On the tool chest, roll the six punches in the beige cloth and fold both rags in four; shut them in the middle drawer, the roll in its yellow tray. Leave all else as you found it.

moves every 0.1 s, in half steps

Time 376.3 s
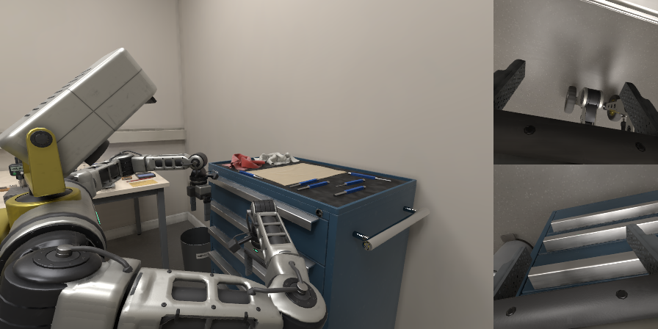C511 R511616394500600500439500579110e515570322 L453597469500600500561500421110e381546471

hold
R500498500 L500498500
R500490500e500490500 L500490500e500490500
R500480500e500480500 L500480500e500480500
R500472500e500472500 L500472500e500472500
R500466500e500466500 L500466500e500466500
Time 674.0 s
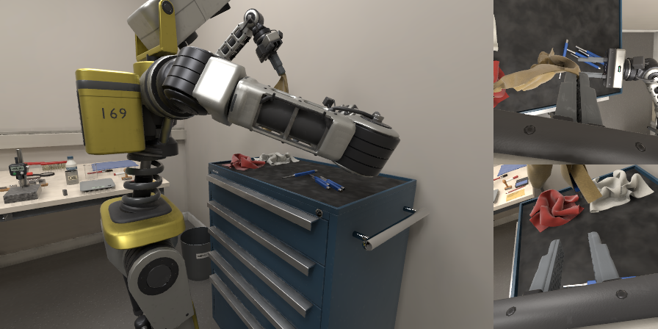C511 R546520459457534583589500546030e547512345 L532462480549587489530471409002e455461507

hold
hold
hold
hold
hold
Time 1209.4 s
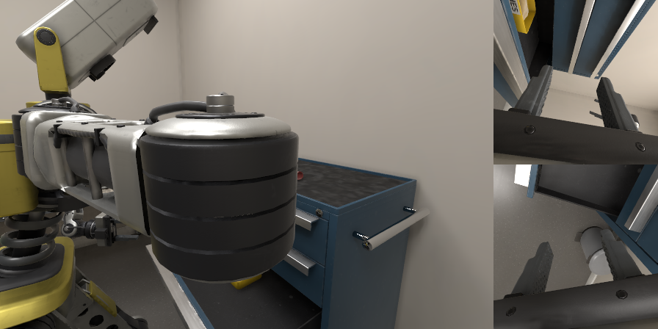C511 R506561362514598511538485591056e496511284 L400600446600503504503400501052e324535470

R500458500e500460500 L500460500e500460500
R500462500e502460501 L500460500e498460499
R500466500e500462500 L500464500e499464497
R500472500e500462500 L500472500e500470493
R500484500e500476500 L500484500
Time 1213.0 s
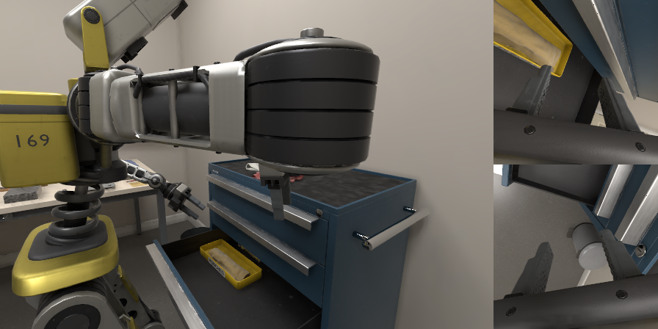C511 R520552372514598511538485591056e511499294 L453596473580559488551423462055e344534478

L501480503513510523500e499516487
L500474500515512527500
L500472500517512529500
L499474502517514529500
L499474502517514529500
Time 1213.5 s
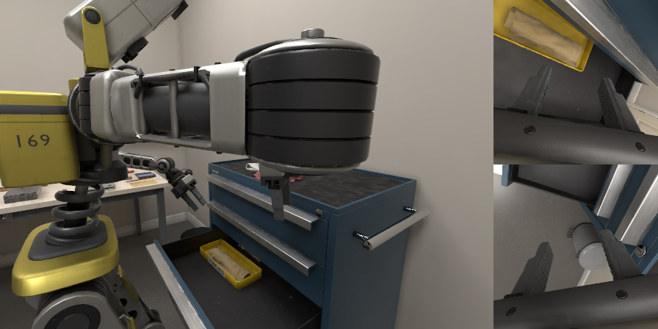C511 R520552372514598511538485591056e511499294 L453590474561578490563444446055e347536480

L497472501517514529500
L497472501514514529500
L497472501514514529500
L499472502517512529500
L497470501517512529500
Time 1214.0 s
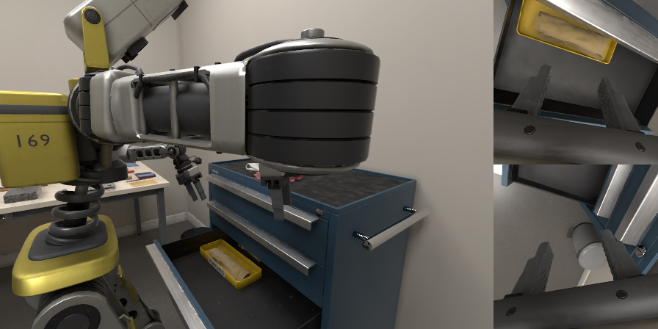C511 R520552372514598511538485591056e511499294 L453582474537593497567471431055e360538487

L496470502516514530500
L499460504513512526500
L505442503509508518500
L509426501506506512500
L511420502505506511500e557472530
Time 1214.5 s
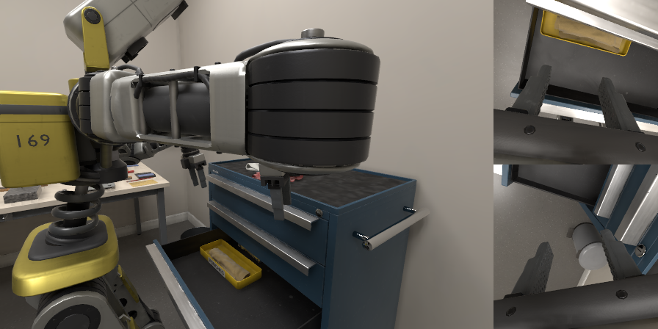C511 R520552372514598511538485591056e511499294 L454566475520598504564490423055e377539493

L509420504503504509500e556452536
L509422504504504508500e551442535
L509422504506504509500e552442531
L511420505505504511500e555438526
L525430510503504507500e551436521
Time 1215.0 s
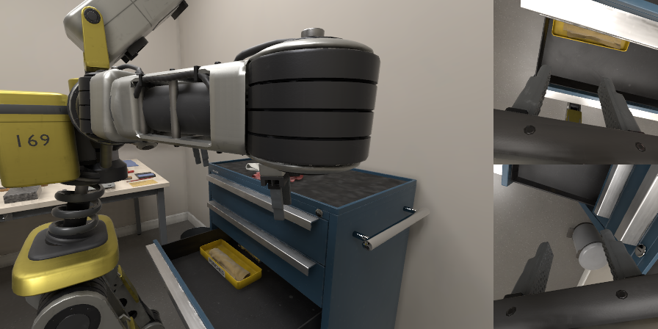C511 R520552372514598511538485591056e511499294 L457545476512599508561499421055e391524501

L550452522501502503500e547438516
L570468536e546440510
L577474540500500500500e547440506
L577474540e548438501
L578474539e548438497
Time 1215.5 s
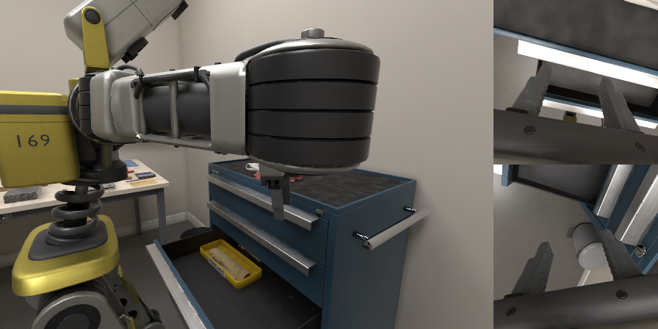C511 R520552372514598511538485591056e511499294 L475536486510599508561500421055e404507504

L576482538e546450493
L572502533e544476489
L569518530
L568524528
L567524526
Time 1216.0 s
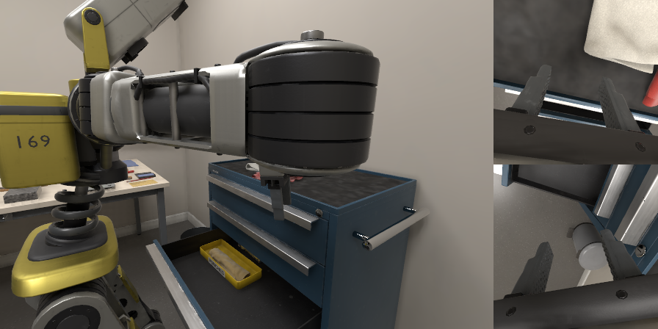C511 R520552372514598511538485591056e511500294 L494538494510599508561500421055e418501500

L568524528
L568526528
L568526528
L555522523
L526512511
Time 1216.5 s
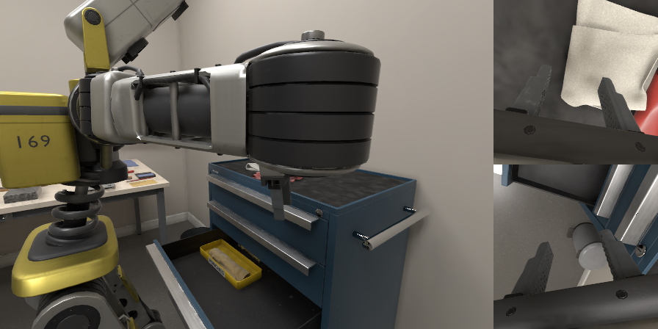C511 R520552372514598511538485591056e511500294 L510543501510599508561500421055e433500492

L508506503
hold
hold
hold
L500510500495498497491
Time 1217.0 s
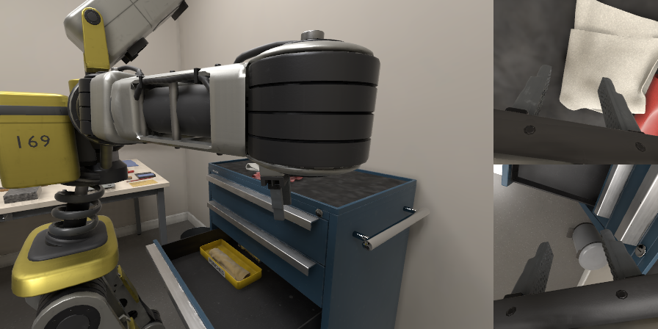C511 R520552372514598511538485591056e511500294 L511544501511599508561500421053e433501491

L503520499490498493500
L504526501487498494500
L504524501489498495500
L503520499493498495500
L501518498497500498500
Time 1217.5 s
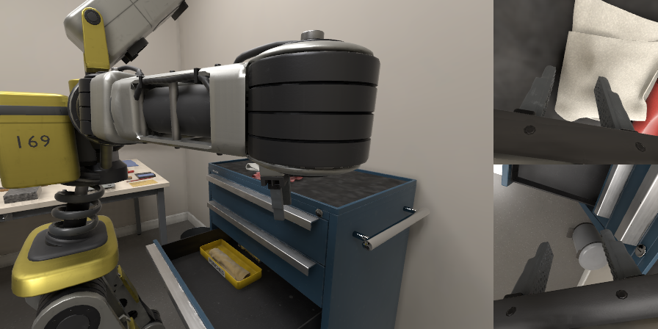C511 R520552372514598511538485591056e511500294 L511550501516599500562490422046e432505492

L501516498
L501516498
L501516498
L501514498
L500508500
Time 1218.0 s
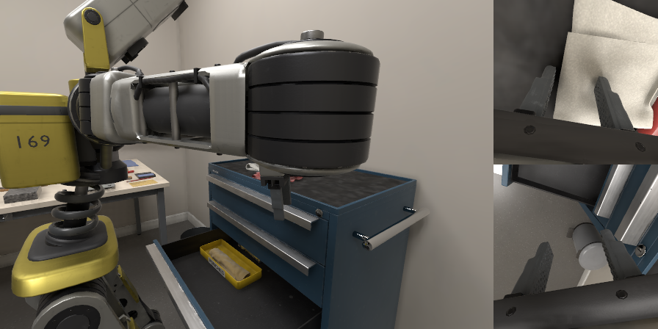C511 R520552372514598511538485591056e511500294 L512554501516599499562489422046e432507492

hold
hold
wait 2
L503500499500500500497
hold
L502500497500500500497
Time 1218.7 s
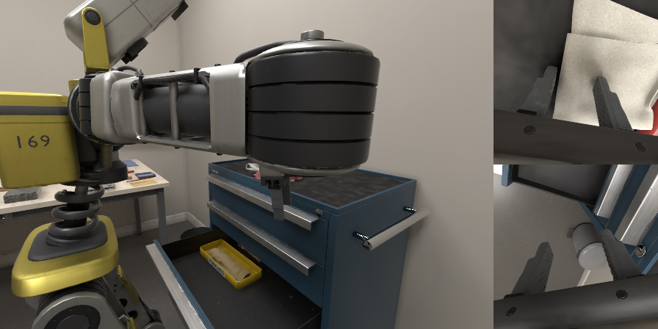C511 R520552372514598511538485591056e511500294 L512554501516599499562489422040e432507492

L502500497
L503500495500500500497
hold
L502500497500500500497
L502500497
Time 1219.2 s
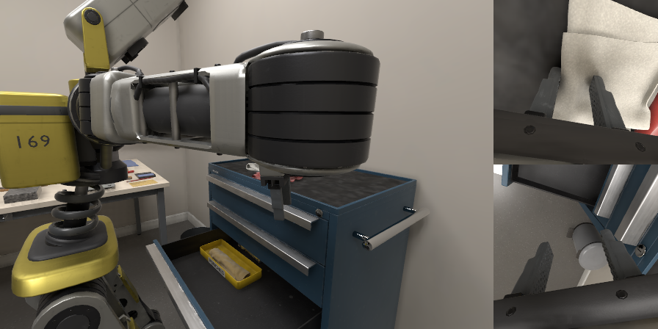C511 R520552372514598511538485591056e511500294 L513554500516599499562489422034e432507491

L502500497500500500497
L502500497
L502500497500500500497
hold
L501500498500500500497
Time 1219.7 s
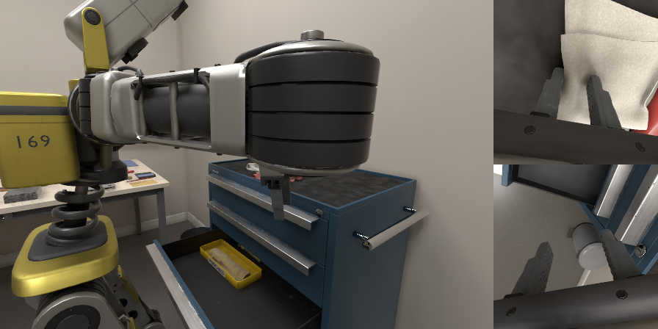C511 R520552372514598511538485591056e511500294 L513554499516599499562489422025e433507491

L502500497
L502500497500500500497
L502500497
L502500497500500500497
hold
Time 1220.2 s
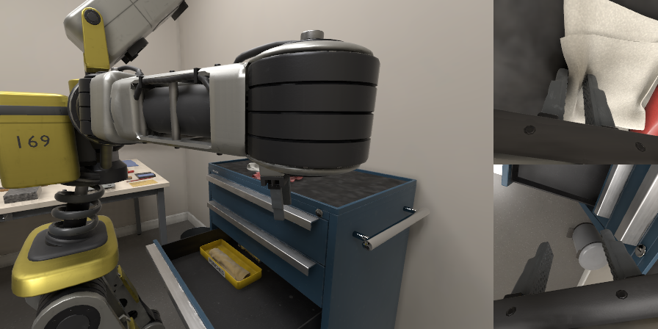C511 R520552372514598511538485591056e511500294 L514554498516599499562490422019e433507491

L501500498500500500497
hold
L500500500500500500497
hold
L500500500500500500497
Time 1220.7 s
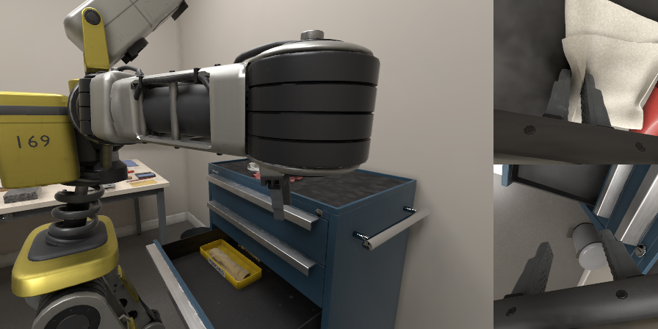C511 R520552372514598511538485591056e511500294 L514554498516599499562490422011e434507491

L500500500500500500494
hold
L500502500500500500497
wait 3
L500500500500500500497
hold
hold
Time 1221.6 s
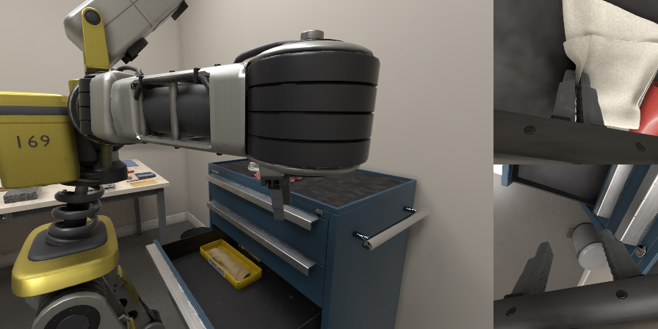C511 R520552372514598511538485591056e511500294 L514554498516599499562489422004e433507491

L500496500
L500492500
L500488500
L500486500
L501480498
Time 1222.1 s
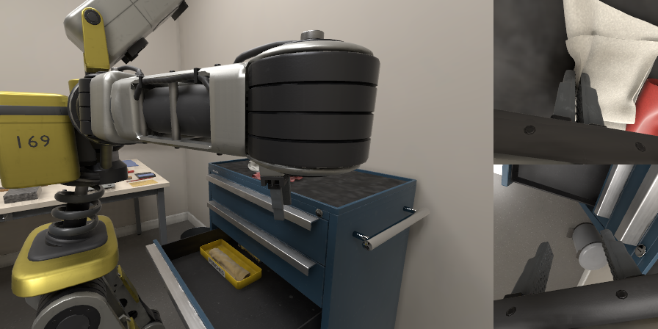C511 R520552372514598511538485591056e511500294 L514551498516599499562489422004e434505491

L499472497
L501468496
L501466496
L501468496
L501468496
